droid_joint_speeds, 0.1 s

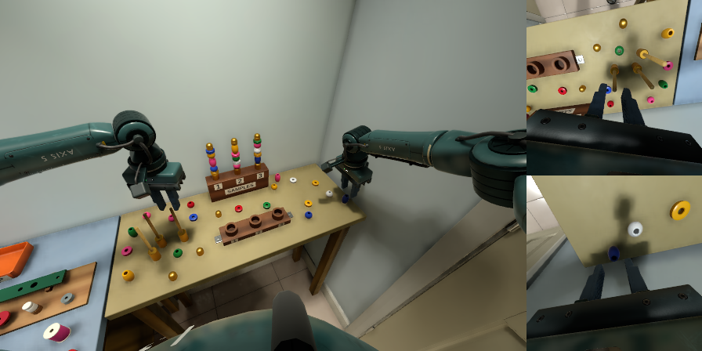R joints 92 17 -124 49 -78 66 -86, 627 -232 846, 9 -18 -98, 88 47 0, 36. L joints 86 63 -89 111 -92 88 -126, 422 283 940, 0 0 -100, -10 100 0, 26. Torso joints 392. Base. Camera 113 9 1328, 75 8 -65, 11 -99 0

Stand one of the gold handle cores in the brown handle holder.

[0.00, 0.00, 0.00, 0.00, 0.00, 0.00, 0.00, 0.67, -0.18, -0.01, -0.07, -0.02, -0.16, -0.19, 0.00, 0.77, 0.000, 0.000, 0.000, 0.00]
